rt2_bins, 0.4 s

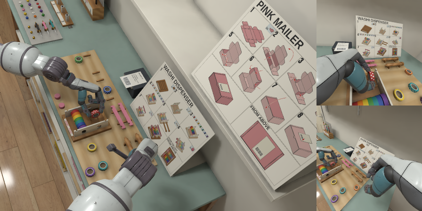R 754 -346 295, -12 29 -95, 92 40 0, 26, tips 21 35 153, 30 81 155, 6 81 155. L 755 30 93, 1 -64 -77, -100 -2 0, 21, tips 22 -29 153, 23 -85 155, 9 -56 79. Base. Camera 403 -839 1388, 39 48 -79, 88 -45 16

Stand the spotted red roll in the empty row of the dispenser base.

0 128 128 128 128 128 128 199 128 128 128 128 128 128 128 128 128 129 128 104 128 128 128 242 128 128 128 128 128 128 128 128 128 128 128 128
